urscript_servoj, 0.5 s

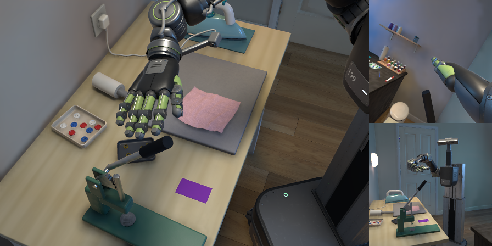R joints 136 0 14 66 -110 54 98, 595 105 393, 2 60 -80, 50 69 53, 25, tips 54 94 69, 28 130 89, 5 141 91, -18 130 90, -42 113 76. Torso joints 768. Camera 668 518 906, -15 -62 -77, -97 24 0
servoj([2.3801, -0.0010, 0.2442, 1.1523, -1.9223, 0.9369, 1.7102])
rq_move(179)
set_thumb([0.054, 0.094, 0.069])
set_index([0.028, 0.130, 0.089])
set_middle([0.005, 0.141, 0.091])
set_ring([-0.018, 0.130, 0.090])
set_little([-0.042, 0.113, 0.076])
set_torso([0.768])

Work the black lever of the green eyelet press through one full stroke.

halt
